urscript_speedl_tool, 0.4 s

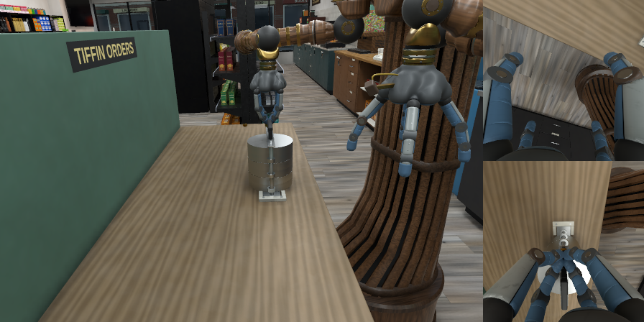R 87 316 1181, 0 100 0, 67 0 -74, 5, tips 0 -13 179, 13 -1 178, 1 11 179, -11 0 179. L 344 259 665, 0 100 0, -91 0 41, 195, tips 0 110 179, 110 0 179, 0 -110 179, -110 0 179. Base. Camera 537, -2 38 93, 100 5 0

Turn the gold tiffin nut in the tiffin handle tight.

speedl(in_tool([0.000, 0.001, 0.001, -0.02, 0.01, 1.76]), a=5) # right
rq_move(250) # right
set_thumb([0.000, 0.000, 0.000]) # right
set_index([0.000, 0.000, 0.000]) # right
set_middle([0.000, 0.000, 0.000]) # right
set_ring([0.000, 0.000, 0.000]) # right
speedl(in_tool([0.000, 0.000, 0.000, 0.00, 0.00, 0.00]), a=5) # left
rq_move(0) # left
set_thumb([0.000, 0.000, 0.000]) # left
set_index([0.000, 0.000, 0.000]) # left
set_middle([0.000, 0.000, 0.000]) # left
set_ring([0.000, 0.000, 0.000]) # left
set_base([0.000, 0.000, 0.000])
